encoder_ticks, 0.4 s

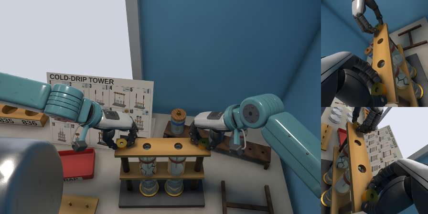R joints 117 76 -105 112 112 -59 -26, 439 -295 305, 0 0 -100, 54 84 -1, 22, tips 16 28 124, 24 65 125, 7 65 124. L joints 116 17 -101 111 80 -51 47, 407 -67 306, -1 0 -100, -56 83 1, 22, tips 14 -27 124, 23 -64 125, 6 -65 124. Torso joints 333. Base. Camera 15 -220 894, 68 8 -73, 12 -99 1
3385,2915,849,3320,3321,1371,1755,22,16,28,124,24,65,125,7,65,124,3364,2241,901,3314,2955,1471,2582,22,14,-27,124,23,-64,125,6,-65,124,333,0,0,2048

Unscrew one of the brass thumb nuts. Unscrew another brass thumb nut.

3327,2778,878,3101,3551,1144,1219,6,15,37,122,23,61,123,6,61,123,3403,2118,908,3328,2850,1184,3145,7,16,-38,121,23,-59,123,6,-60,123,332,0,0,2048
